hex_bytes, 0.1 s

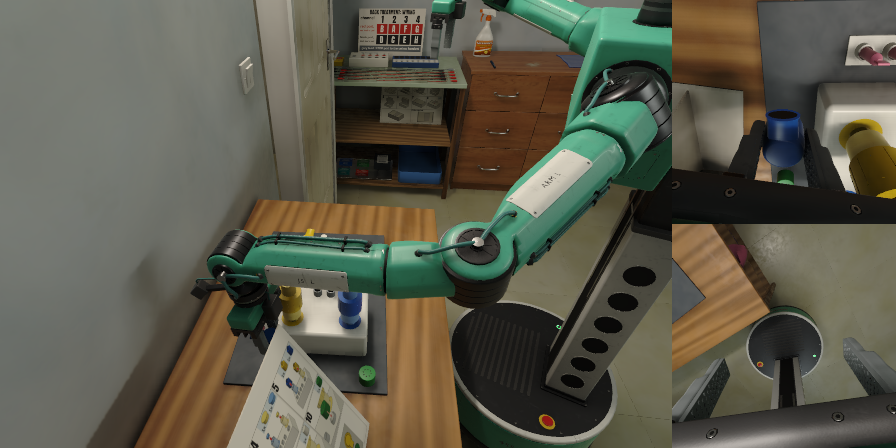R 280 288 1133, 0 100 0, 48 0 88, 110. L -142 642 462, 16 99 -5, 28 1 96, 37. Base. Camera 764, -1 62 79, 100 2 0

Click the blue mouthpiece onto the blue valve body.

80080080080080080000072986072D83F80199CB88800800800
